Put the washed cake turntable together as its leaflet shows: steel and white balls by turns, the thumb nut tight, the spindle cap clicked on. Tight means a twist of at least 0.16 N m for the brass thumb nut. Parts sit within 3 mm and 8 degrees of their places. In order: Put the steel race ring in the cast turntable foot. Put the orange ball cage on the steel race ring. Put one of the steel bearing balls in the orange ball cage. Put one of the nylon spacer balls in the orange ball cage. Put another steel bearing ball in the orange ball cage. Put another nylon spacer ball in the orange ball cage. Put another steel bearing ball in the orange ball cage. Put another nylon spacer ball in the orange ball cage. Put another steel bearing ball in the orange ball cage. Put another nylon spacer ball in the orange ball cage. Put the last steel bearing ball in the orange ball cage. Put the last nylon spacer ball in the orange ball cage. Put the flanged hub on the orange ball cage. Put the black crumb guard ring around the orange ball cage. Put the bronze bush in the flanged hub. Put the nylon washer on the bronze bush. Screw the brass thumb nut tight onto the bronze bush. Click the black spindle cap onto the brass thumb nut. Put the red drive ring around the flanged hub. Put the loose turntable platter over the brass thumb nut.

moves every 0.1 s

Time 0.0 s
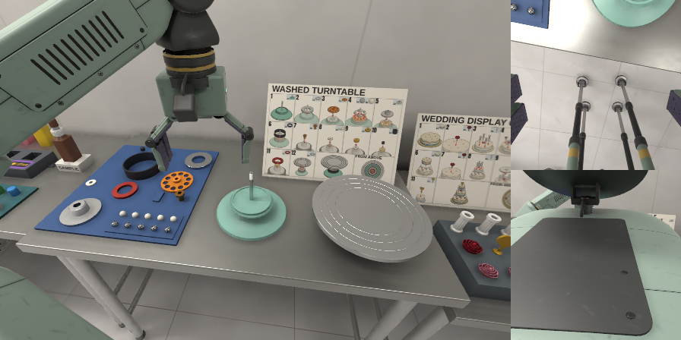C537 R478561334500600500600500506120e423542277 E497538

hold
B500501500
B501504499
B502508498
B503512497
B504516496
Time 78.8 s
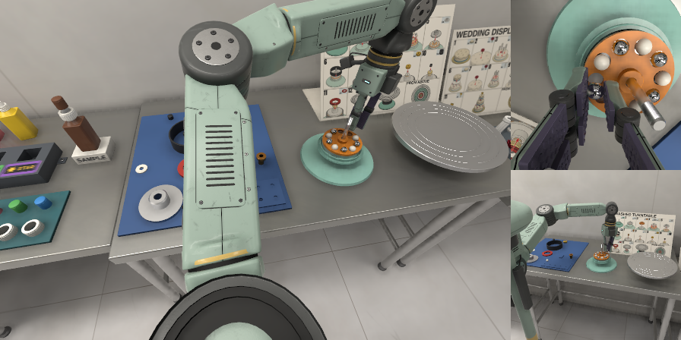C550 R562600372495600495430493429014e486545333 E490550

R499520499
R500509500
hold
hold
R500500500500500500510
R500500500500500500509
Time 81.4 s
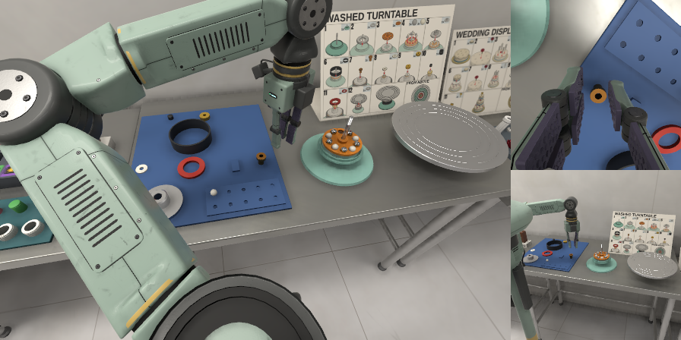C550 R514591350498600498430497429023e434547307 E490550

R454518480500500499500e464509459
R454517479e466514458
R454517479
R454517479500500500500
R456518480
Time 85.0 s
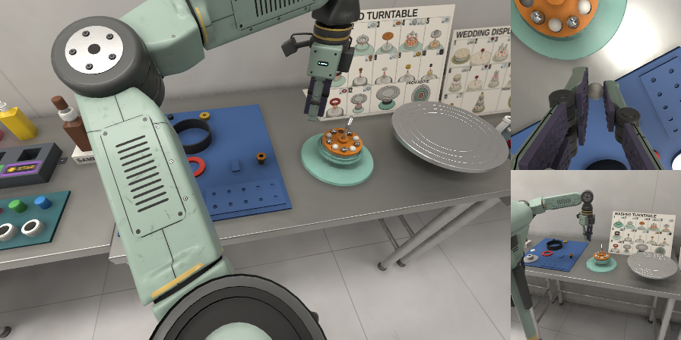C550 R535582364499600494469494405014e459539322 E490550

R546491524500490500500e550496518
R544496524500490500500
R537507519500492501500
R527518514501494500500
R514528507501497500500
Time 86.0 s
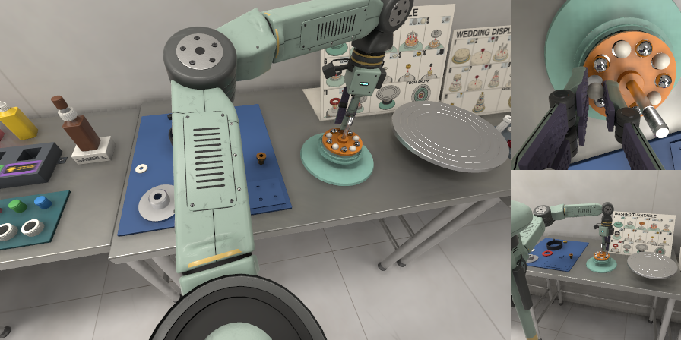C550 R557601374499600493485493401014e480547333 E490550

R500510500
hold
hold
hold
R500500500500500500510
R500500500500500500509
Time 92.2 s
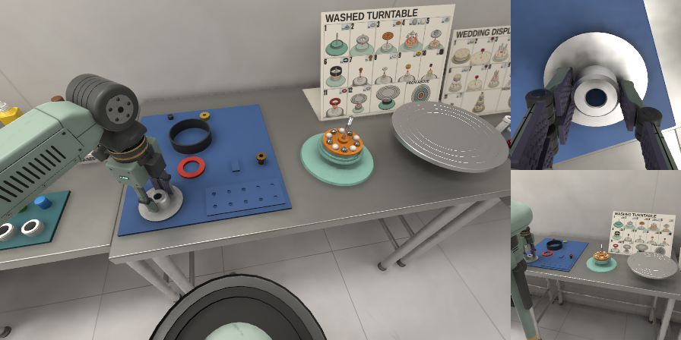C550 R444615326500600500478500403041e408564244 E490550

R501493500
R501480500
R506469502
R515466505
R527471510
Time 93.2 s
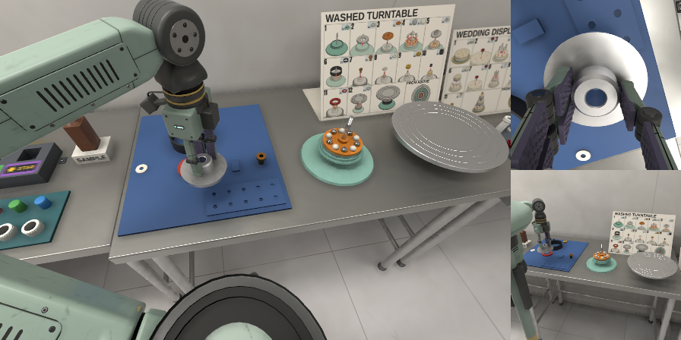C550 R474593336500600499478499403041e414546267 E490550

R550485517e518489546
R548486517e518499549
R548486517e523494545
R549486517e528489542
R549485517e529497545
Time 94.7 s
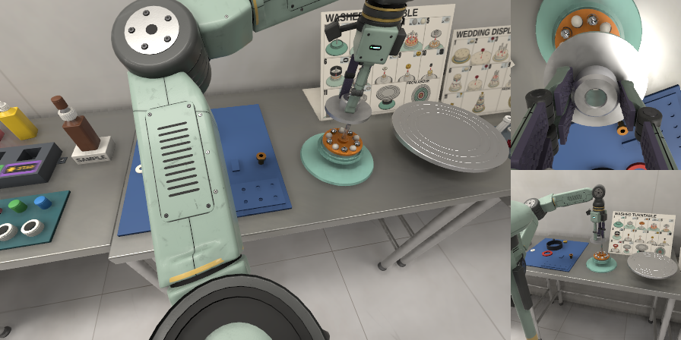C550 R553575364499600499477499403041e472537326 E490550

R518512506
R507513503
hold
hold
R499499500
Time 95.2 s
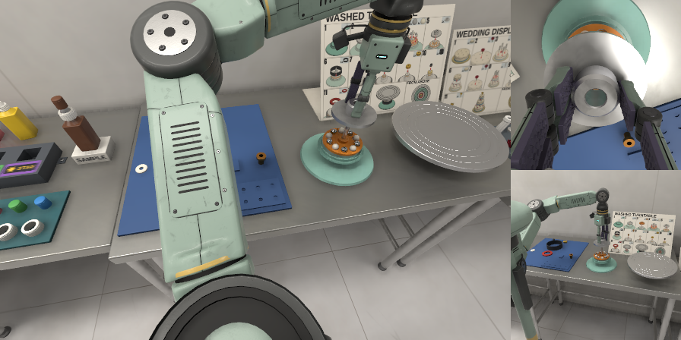C550 R556580365500600500477500403041e476538328 E490550

hold
hold
R499501500
R499502500
R499504500
R500507500
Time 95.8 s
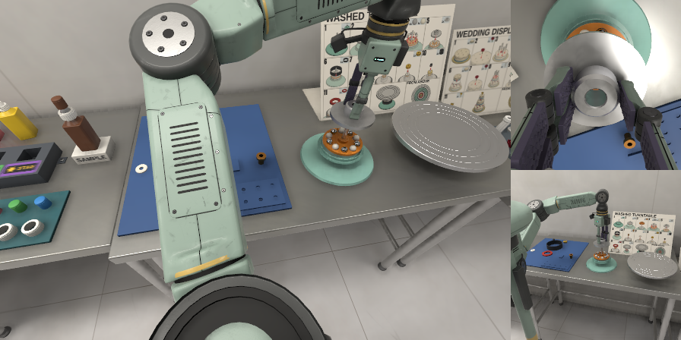C550 R555581365500600500477500403041e475539328 E490550

R500511500
R500517500
R500524500
R500527500
R500524500
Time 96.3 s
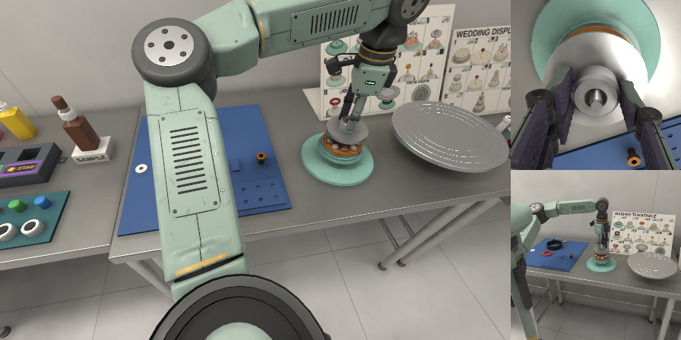C550 R555592365500600500477500403041e473543329 E490550

R500518500
R500511500
R500505500
hold
hold
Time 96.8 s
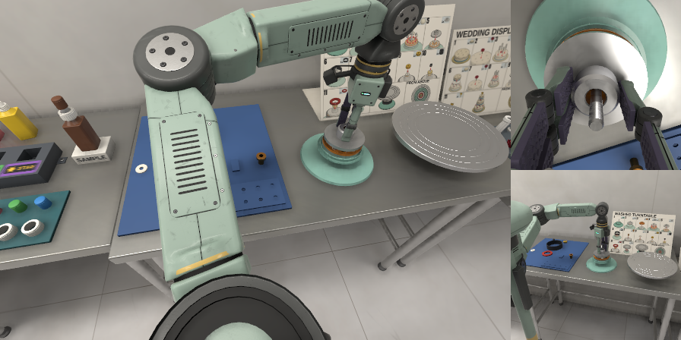C550 R556598365500600500477500403041e473545330 E490550

hold
hold
R500500500500500500540
R500499500500500500540
R500499500500500500540
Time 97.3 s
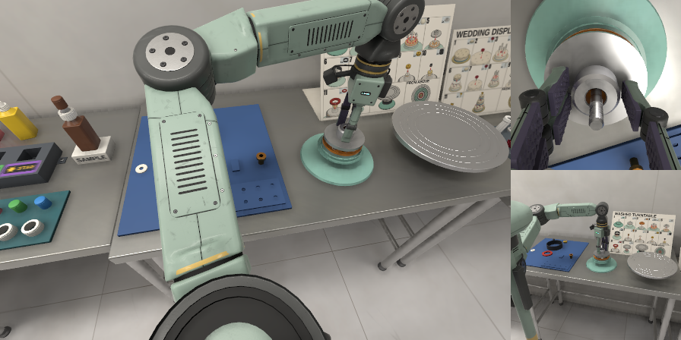C550 R555597365500600500477500403052e473545330 E490550

R500497500500500500540
R500487500500500500540
R500475500500500500540e503493498
R500466500500500500540
R498465500500500500538
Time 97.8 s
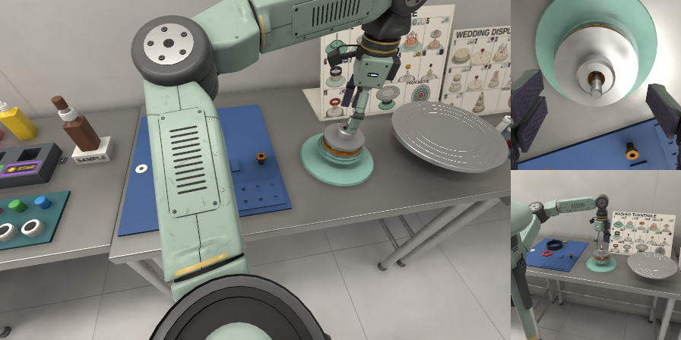C550 R555586365500600500477500403095e474542329 E490550

R489474501
R478485503
R464498506
R455506507
R450511508
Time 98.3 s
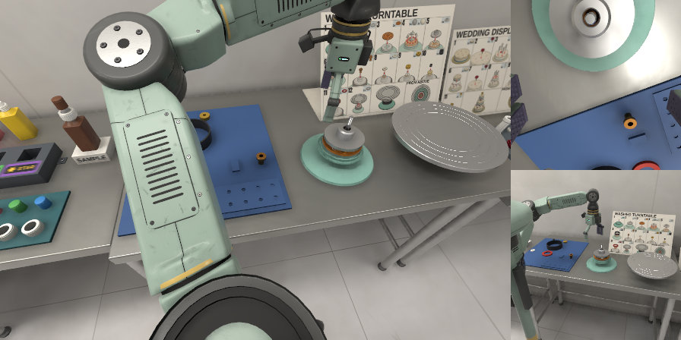C550 R538582368500600500477500403120e463540324 E490550

R450513508
R450514508e465513486
R448514508e466514485
R449514508e468513484
R449514508e470513483
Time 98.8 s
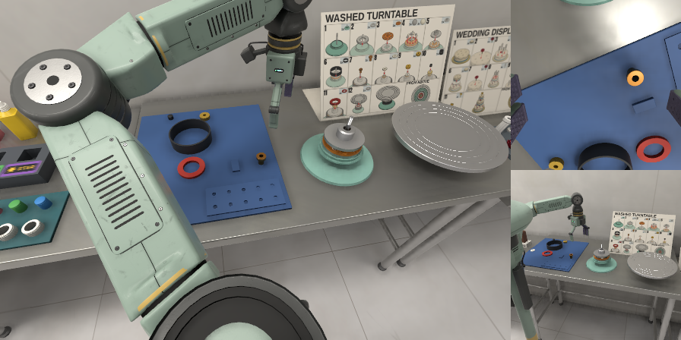C550 R510590372501600500477500403120e444547316 E490550

R450514507
R450514508
R449514508
R450514508
R450514508
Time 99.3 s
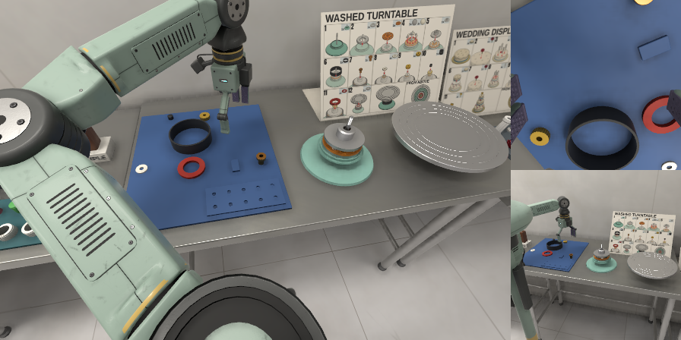C550 R485597376501600500477500403120e430553306 E490550

R450514508
R450514507
R451514507
R456515506
R464517506
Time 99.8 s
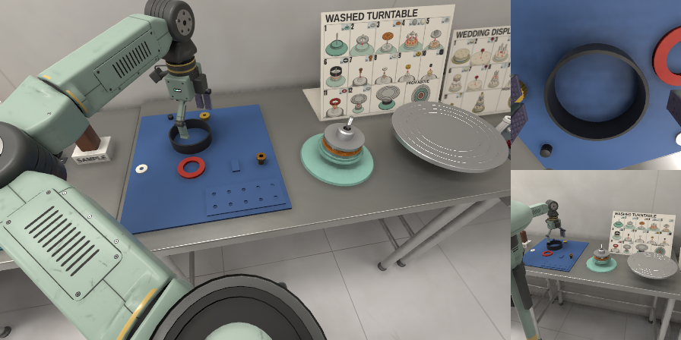C550 R457606380501600500477500403120e423559298 E490550

R477520504e494514496
R490520502
R497512500
hold
R500500500
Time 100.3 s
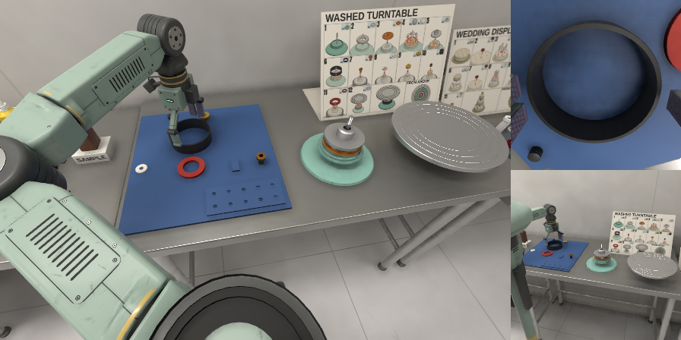C550 R452612381500600500477500403120e421563297 E490550

hold
hold
R500502500
R500504501
R500506501
R501506500
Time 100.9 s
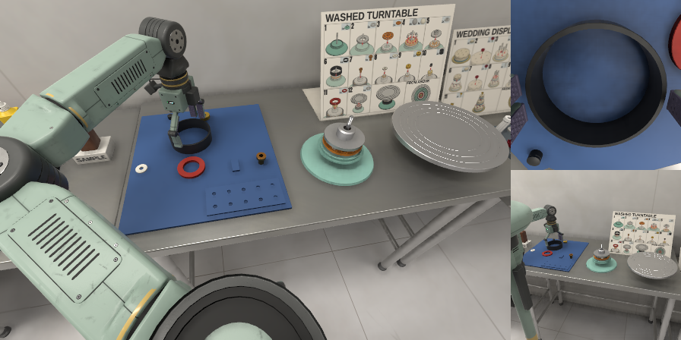C550 R452614381500600500477500403120e421564297 E490550

R500506500
R500505500
R500505500
R500505500
hold
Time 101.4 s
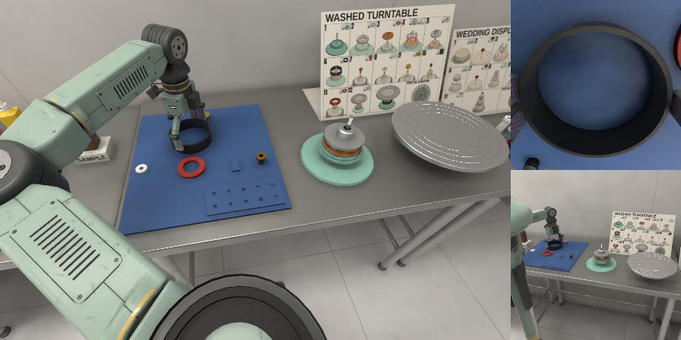C550 R452617381500600500477500403120e420565297 E490550

hold
R500500500
hold
R500500500500500500489
hold
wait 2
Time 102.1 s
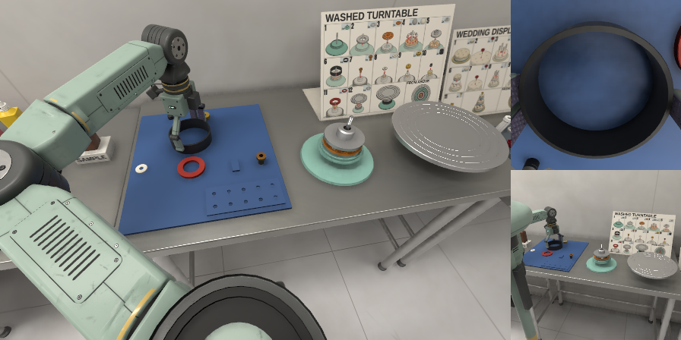C550 R452617381500600500477500403117e420565297 E490550

hold
hold
R500499500500500500490
R500488500
R502473500
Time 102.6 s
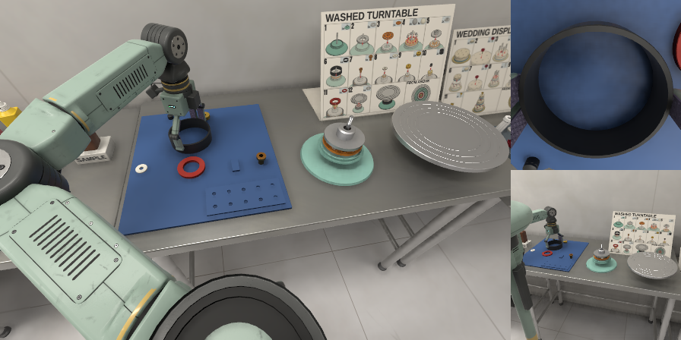C550 R452615381500600500477500403116e421564297 E490550

R512465498
R524467496
R537474495
R547480493
R552483492
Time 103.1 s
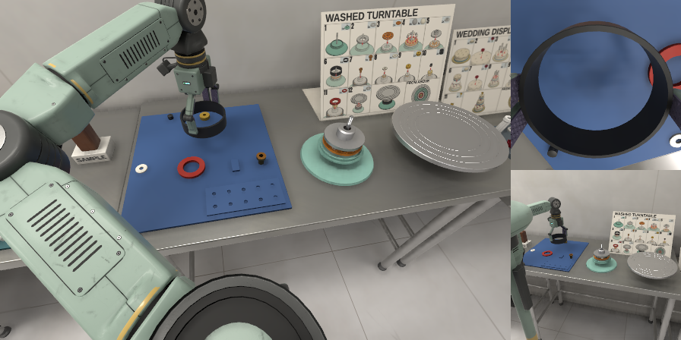C550 R465600379500600500477500403116e425555300 E490550

R553483492e516491517
R552483492
R552483491
R554482492
R554482492
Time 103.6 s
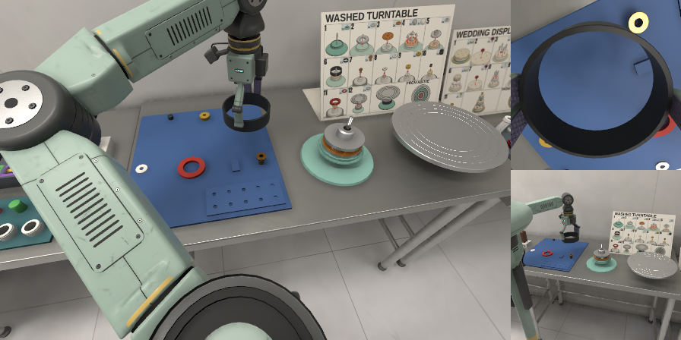C550 R497590374500600500477500403116e436548310 E490550

R552483492
R551483492
R553483492
R554484492e535490518
R554487491
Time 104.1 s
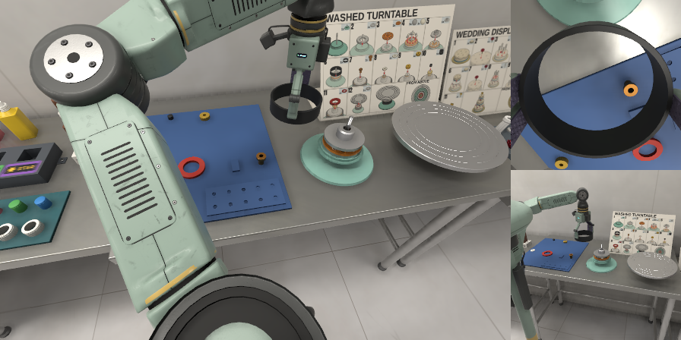C550 R525581370499600500477500403116e453541320 E490550

R554489491
R553494492
R550499493
R539511494
R527523496
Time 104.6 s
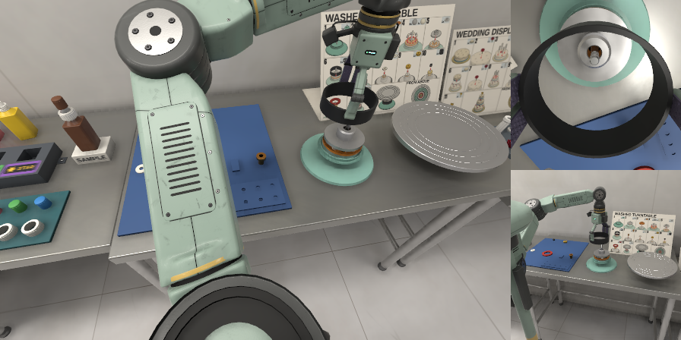C550 R551578366499600500477500403116e473538327 E490550

R512530498
R504532499
R500532500e493517506
R499532500
R499528500
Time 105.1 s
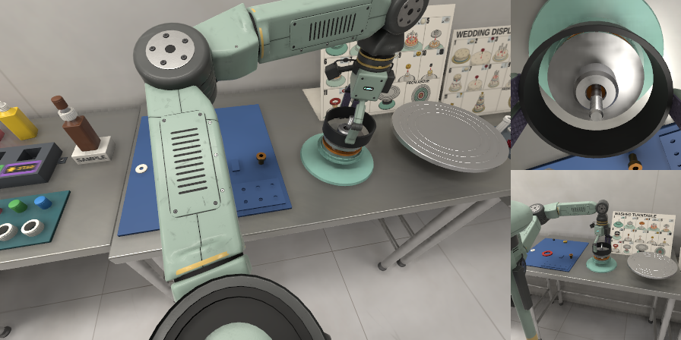C550 R556595365500600500477500403116e473545330 E490550

R500524500
R500514500
R500505500
hold
hold
R500501500
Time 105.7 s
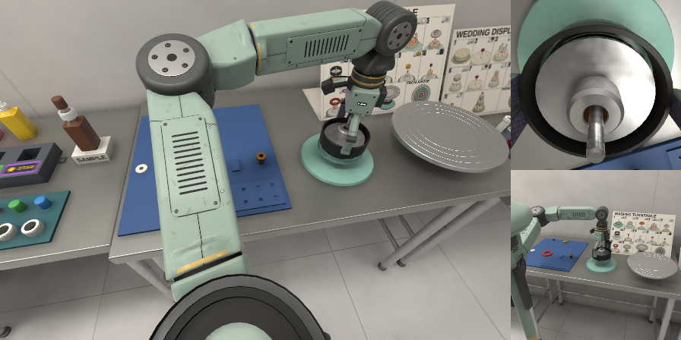C550 R556603365500600500477500403116e472548331 E490550

R500502500
R500505500
R500508500
R499509500
R499508500
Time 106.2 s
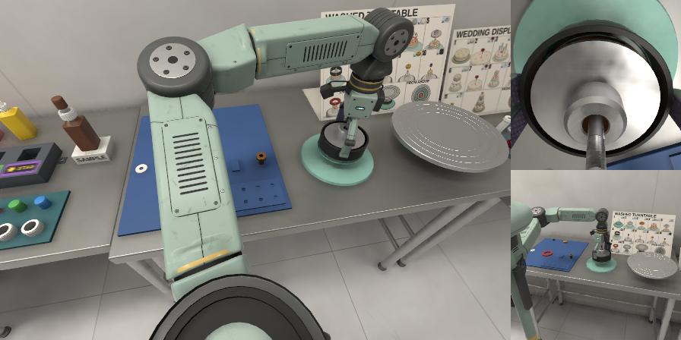C550 R556606365500600500477500403116e472549332 E490550

R500505500
hold
hold
R500500500500500500510
hold
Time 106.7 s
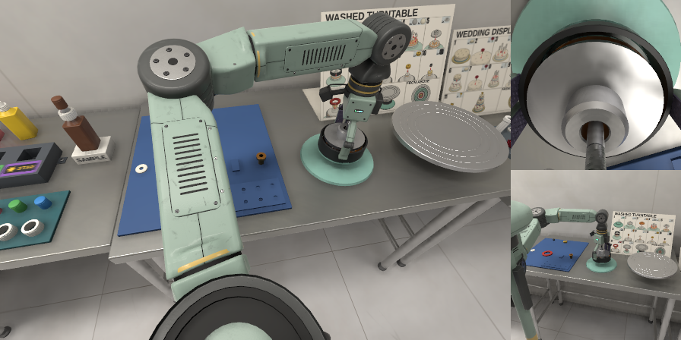C550 R556608365500600500477500403118e472550332 E490550

R500498500
R500487500
R500473500
R500459500
R499453500
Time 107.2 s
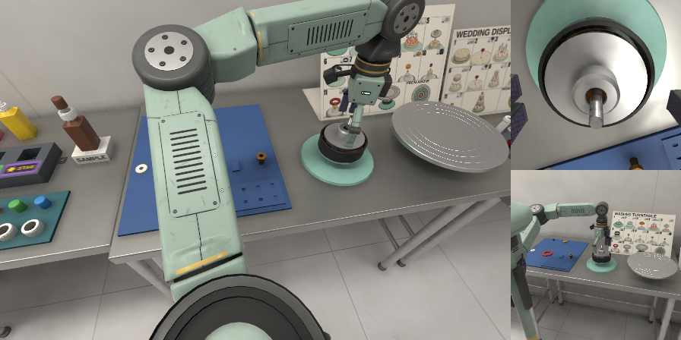C550 R555594365500600500477500403120e472545330 E490550

R495460499
R489473498
R475489498e480498493
R463502496e467504490
R456513495e460508487
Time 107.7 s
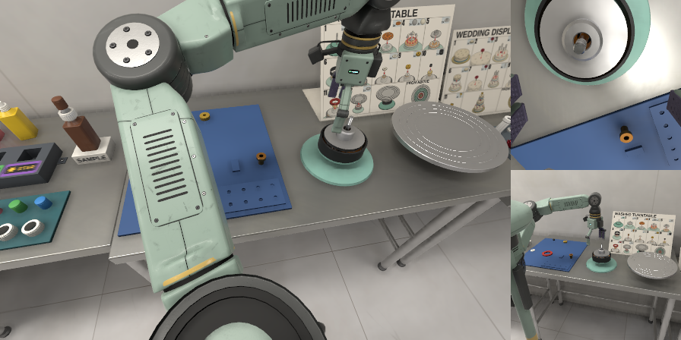C550 R543586363500600500477500403120e465541325 E490550

R451520494e456512484
R451523494
R451524494
R453523494
R453524494
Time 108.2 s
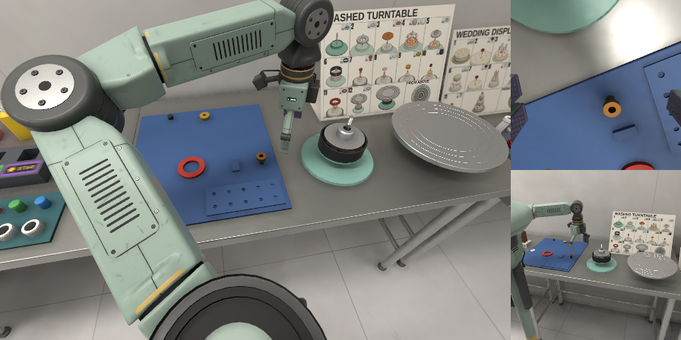C550 R516599360500600501477501403120e442548314 E490550

R457525494
R464525496
R476525497e483517489
R490522499
R497514499
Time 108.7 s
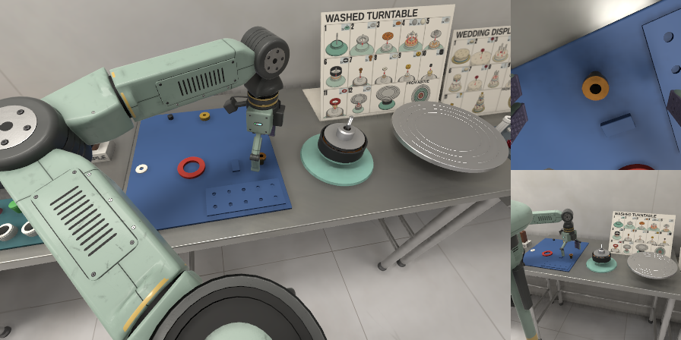C550 R503612358500600500477500403120e429556306 E490550

hold
hold
hold
R500501501500500500460
R500503501500500500460
R501502501500500500460
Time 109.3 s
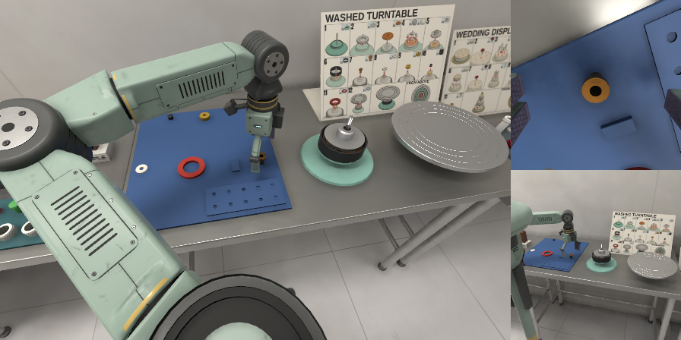C550 R503612358500600500477500403117e429557306 E490550

R501501500500500500460
R500500500500500500460
R499500500500500500460
R500500500500500500460
R500500500500500500460
